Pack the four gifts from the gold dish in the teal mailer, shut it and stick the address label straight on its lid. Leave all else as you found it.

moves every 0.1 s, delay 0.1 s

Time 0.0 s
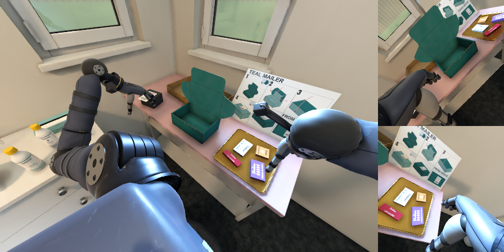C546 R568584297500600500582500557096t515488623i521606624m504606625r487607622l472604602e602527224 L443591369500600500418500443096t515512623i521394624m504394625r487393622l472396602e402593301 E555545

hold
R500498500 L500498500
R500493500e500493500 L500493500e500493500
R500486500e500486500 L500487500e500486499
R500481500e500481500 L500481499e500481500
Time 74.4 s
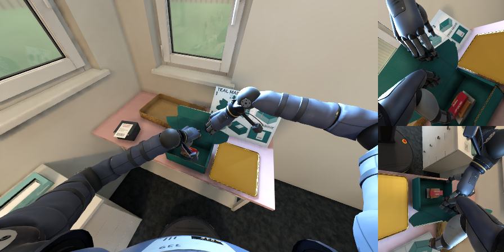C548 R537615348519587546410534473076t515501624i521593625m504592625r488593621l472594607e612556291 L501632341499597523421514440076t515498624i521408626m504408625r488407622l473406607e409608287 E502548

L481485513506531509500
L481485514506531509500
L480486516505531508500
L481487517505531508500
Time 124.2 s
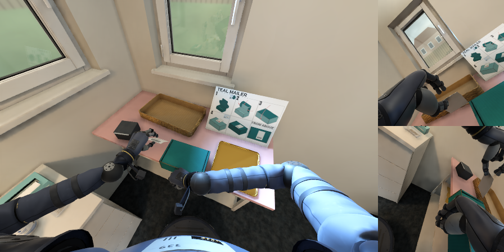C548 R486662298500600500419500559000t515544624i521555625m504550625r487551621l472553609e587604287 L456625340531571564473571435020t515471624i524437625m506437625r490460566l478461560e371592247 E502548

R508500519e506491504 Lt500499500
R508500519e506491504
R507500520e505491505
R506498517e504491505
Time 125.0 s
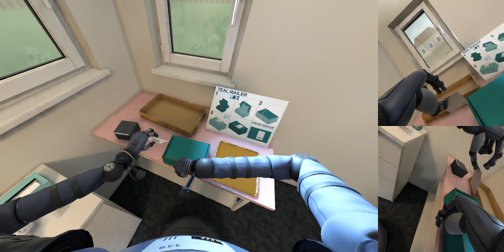C548 R490654308499600500419500559000t515544624i521555625m504550625r487551621l472553609e591596291 L456625340531571564473571435019t515470624i524437625m506437625r490460566l478461560e371592247 E502548

R509458507
R518465516498500500500
R529477525497500501500e526469500
R538487532496500501500
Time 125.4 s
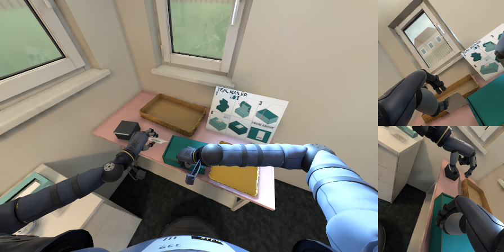C548 R498639315499600498419500559000t515544624i521555625m504550625r487551621l472553609e599585293 L456625340531571564473571435020t515471624i524437625m506437625r490460566l478461560e371593247 E502548

R542491536495500501500
R542492536496500502500
R541492536496500502500
R536492531496500501500
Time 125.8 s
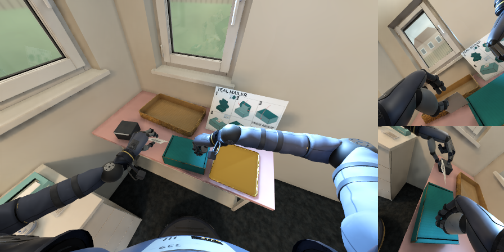C548 R516636330497600491419502559000t515544624i521555625m504550625r487551621l472553609e610574289 L456625340531571564473571435020t515471624i524437625m506437625r490460566l478461560e371593247 E502548

R520495518
R506499505
hold
hold
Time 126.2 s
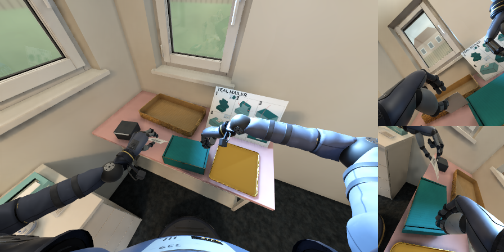C548 R522634335496599489419503559000t515544624i521555625m504550625r487551621l472553609e612572288 L456625340531571564473571435020t515471624i524437625m506437625r490460566l478461560e371593247 E502548

hold
hold
R500501499
Lt501499500
hold
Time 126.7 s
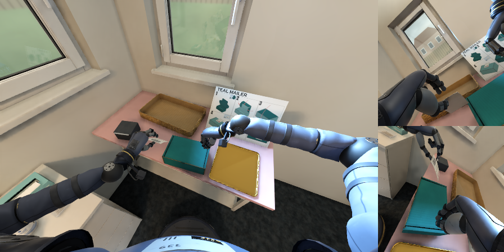C548 R521634335496599489419503559000t515544624i521555625m504550625r487551621l472553609e612572288 L456625340531571564473571435020t515471624i524437625m506437625r490460566l478461560e371593247 E502548

hold
hold
hold
Lt500500501
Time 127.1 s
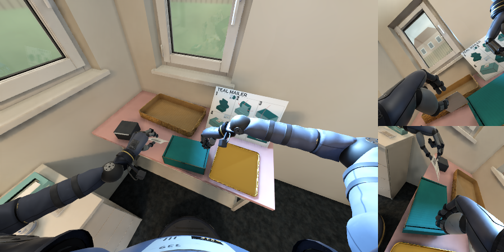C548 R521635335496599489419503559000t515544624i521555625m504550625r487551621l472553609e612572288 L456625340531571564473571435019t516470624i524437625m506437625r490460566l478461560e371593247 E502548

L503500500t499500501
L513499500500499500500
L525498500t499500500
L533498500500499500500t500501500
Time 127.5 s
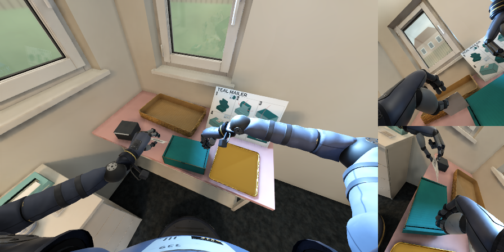C548 R522634335497599489419503559000t515544624i521555625m504550625r487551621l472553609e612572288 L462625340530571564474571434019t515471625i524437625m506437625r490460566l478461560e374596250 E502548

L537498501500499500500e524529515
L539497501500499500500
L539497500500499500500
L538497500500498500500t500501499
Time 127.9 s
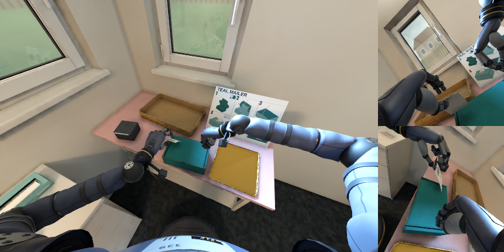C548 R522634335496599489419503559000t515544624i521555625m504550625r487551621l472553609e612572288 L478624340529571565475571434020t515472625i524437625m506437625r490460566l478461560e386608257 E502548

L538498500
L538498500500499499500
L533498501
L519499500
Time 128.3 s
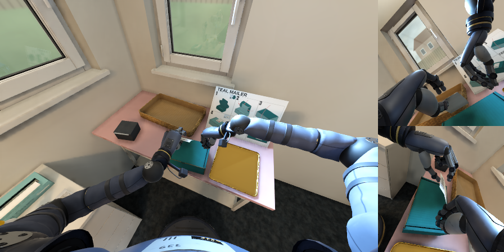C548 R521634335496599489419503559000t515544624i521555625m504550625r487551621l472553609e612572288 L494623341528570565477571433021t515472624i524437625m506437625r490460566l479461560e400617263 E502548

Lt500499500
hold
hold
Lt500499500
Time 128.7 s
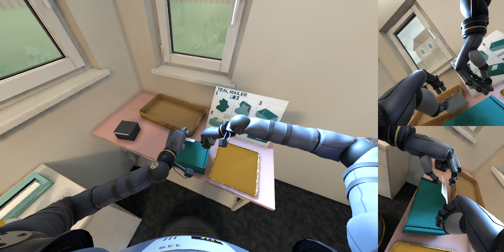C548 R522634335496599489419503559000t515544624i521555625m504550625r487551621l472553609e612572288 L496623340528570565477571433020t515472624i524437625m506437625r490460566l479461560e401618264 E502548

hold
hold
hold
L499508499
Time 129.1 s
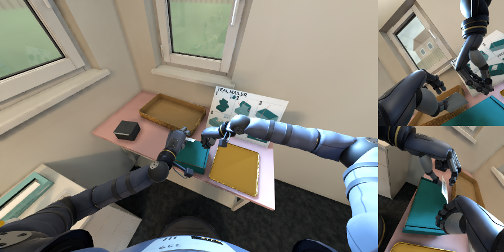C548 R521634335496599489419503559000t515544624i521555625m504550625r487551621l472553609e612572288 L496623340528570565477571433019t515471624i524437625m506437625r490460566l479461560e401618264 E502548

L499516499
L499520497
L499520495
L498517492
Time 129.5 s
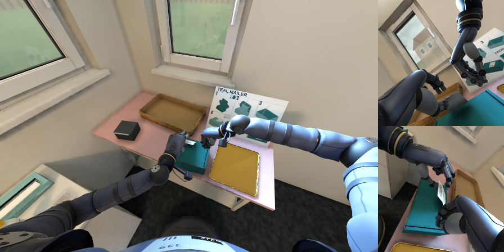C548 R521634335496599489419503559000t515544624i521555625m504550625r487551621l472553609e612572288 L495631339528570565477571433019t515471624i524437625m506437625r490460566l479461560e401620260 E502548

R498501500 L497515490
R491504504 L497515490
R483507509500499500500 L497515492
R476510513500498500500 L497515493e502504486
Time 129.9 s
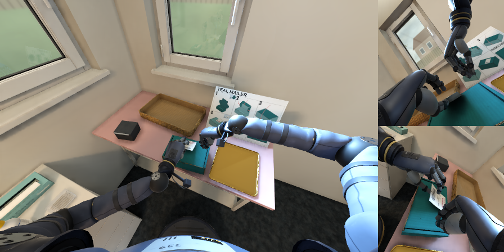C548 R518636337496599489419503558000t515544624i521555625m504550625r487551621l472553609e608574291 L494637335528570565477571433019t515471624i524437625m506437625r490460566l479461560e400621255 E502548

R471512515500498500500 L498515494e502504487
R470512515500498500500 L498515495
R471512515501497500500 L499513496
R476513512 L500507497
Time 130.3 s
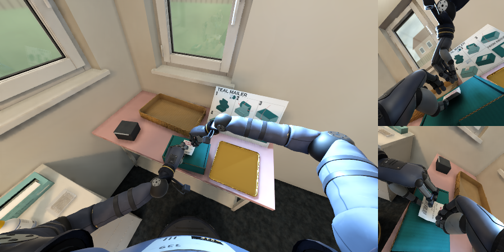C548 R505641343497599489416504555000t515544624i521555625m504550625r487551621l472553609e596578298 L493644333528570565477571434019t515471624i524437625m506437625r490460566l479461560e401622250 E502548

R483514509500499500500e481505509
R492515505
R497514502 L500500500t500500501
R500513499
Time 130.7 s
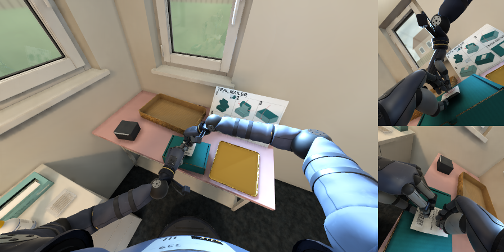C548 R500648346497599489416504554000t515544624i521555625m504550625r487551621l472553609e590581301 L493644333528570565477571433019t515471624i524437625m506437625r490460566l479461560e401622250 E502548

R500510499
R500508500
R501509500t501505498i500496499
R501509499500500500500t501512495i499493498m500498499
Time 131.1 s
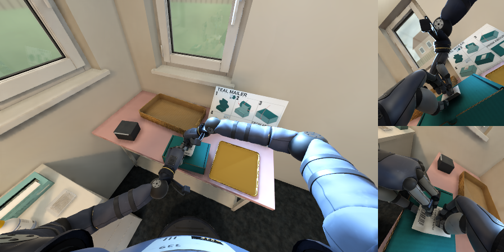C548 R500650346497599489416503554000t515544624i521554625m504548624r487551621l472553609e589582301 L493644333528570565477571434020t514472625i524437625m506437625r490460566l479461560e401622250 E502548

R502508499t502516493i499491497m500497499 Lt501499499
hold
hold
L499499499t501500499
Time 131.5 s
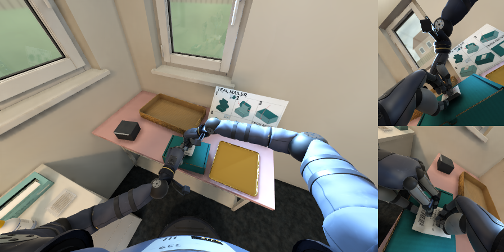C548 R500650346496599490416502554000t515545624i521553625m504548624r487551621l472553609e589582300 L493644333528570565477571434020t515471625i524437625m506437625r490460566l479461560e401622250 E502548

Rt502515494 L499499497
L499499495
L498499493
L498499492500500500500t500498500
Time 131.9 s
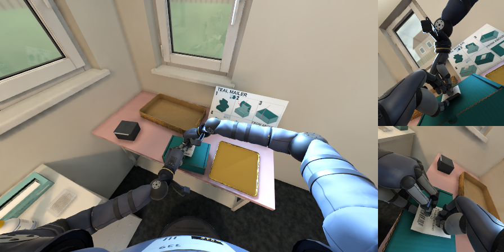C548 R499650346496599490416502554000t515545624i521553625m504547624r487551621l472553609e589582300 L493644331528570565477571434020t515472624i524437625m506437625r490460566l479461560e400622249 E502548

L497499493t500498500
L498500495
L499501496
hold
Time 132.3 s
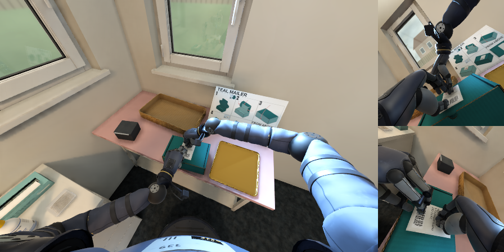C548 R500650346496599490416502554000t515545624i521553625m504548624r487551621l472553609e589582301 L492644328528570565477571434019t516470624i524437625m506437625r490460566l479461560e399622247 E502548

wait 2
L500500501
R502507499 L500499500t499505500i500495500m500495500
R502501499 L498492498t499513500i500487500m500486500
R501495500 L495484497t500515500i500485500m500484500
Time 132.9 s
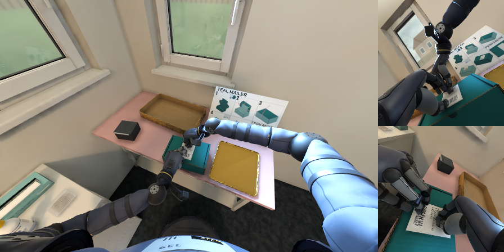C548 R500650346496599490416502554000t515545624i521553625m504548624r487551621l472553609e590582301 L492643328528570565477571434023t515472624i524434625m506435625r490460566l479461560e398621247 E502548

R490492503 L488478498t500511500
R480494505 L480476501m500495500
R483504503 L468478508
R492511501 L459481515
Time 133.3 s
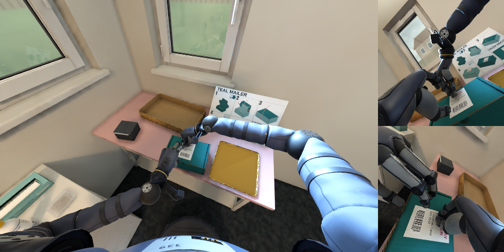C548 R495648347497599489416503554000t515546623i521554625m504548624r487551621l472553609e584582303 L485634328528570565477571434049t515485624i524421625m506421625r490460566l479461560e389614248 E502548

R499509500 L456483518
R502503499 L455483518
R507495498t501507497i500496498m500501500 L455483518
R514489496t500500499i500499499m500502501 L458484517
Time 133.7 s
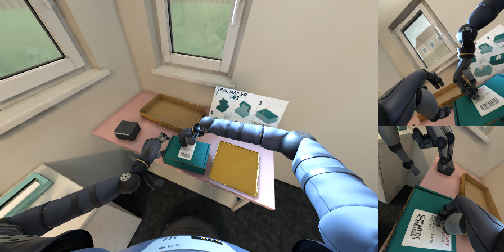C548 R494650347497599489416503554000t515546623i521554625m504548624r487551621l472553609e585583302 L465626335528570565477571434050t515486624i524421625m506421625r490460566l479461560e374597248 E502548

R524490493e523490493 L474490511
R530499490e526494489
R522508493i500498500e517500491
R510514497
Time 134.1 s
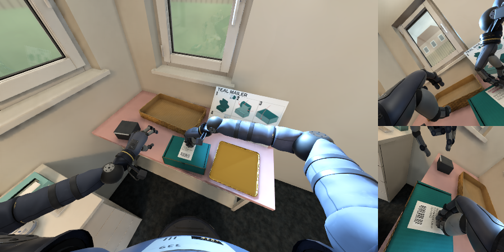C548 R504648344497599489416503554000t515544623i521554625m504550625r487551621l472553609e594581298 L456623339528570565477571434050t515486624i524421625m506421625r490460566l479461560e371591248 E502548

R502510500
R499503499
R499496493m500501501
R496489485 L500500500
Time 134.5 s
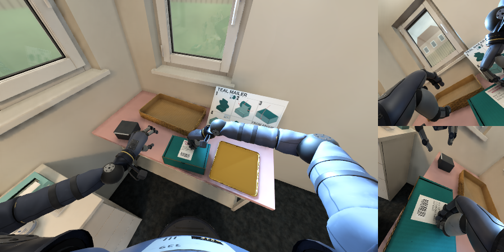C548 R505650343497599490416503554000t515543623i521554626m504549624r487551621l472553609e595581298 L456623339528570565477571434050t515486624i524421625m506421625r490460566l479461560e371591248 E502548

R492491474
R489499465
R492509474
R496513490
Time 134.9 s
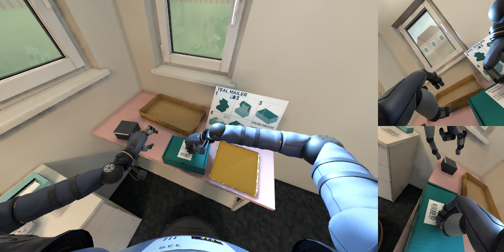C548 R502648331497599489416503554000t515543623i521554626m504549625r487551621l472553609e597583296 L456623339528570565477571434050t515486624i524421625m506421625r490460566l479461560e371591248 E502548

R499510498
R500502500t500503500i500498499
R496495501
R488488503
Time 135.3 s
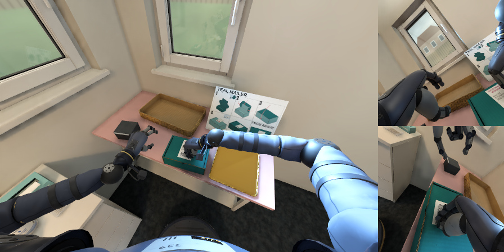C548 R501650330497599489416503554000t515543624i521554625m504549624r487551621l472553609e596584296 L456623339528570565477571434050t515486624i524421625m506421625r490460566l479461560e370591248 E502548

R476490508t500503499
R470499510e473500514 L500500500
R478508507
R491512503
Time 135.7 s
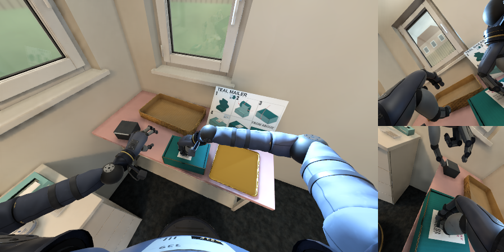C548 R491648334497599489416503554000t515544624i522554625m504550625r487551621l472553609e587584301 L456623339528570565477571434050t515486624i524421625m506421625r490460566l479461560e371591248 E502548

R499509500
R501504499
hold
hold
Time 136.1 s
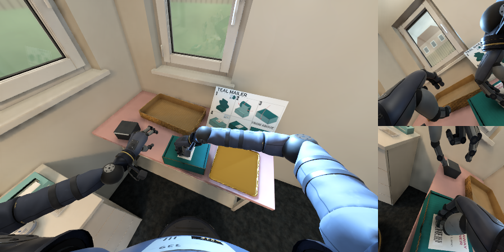C548 R489651334497599490416503554000t515544624i522554625m504549624r487551621l472553609e585586301 L456623339528570565477571434050t515486624i524421625m506421625r490460566l479461560e370591248 E502548

R502493499m500501501
R504482498t500496500i500504500m500508502r500506501l499506501
R510473495t500483501i500514500m500514501r500513501l499515501
R518471490t500474501i500518500m500523501r500524501l500520501
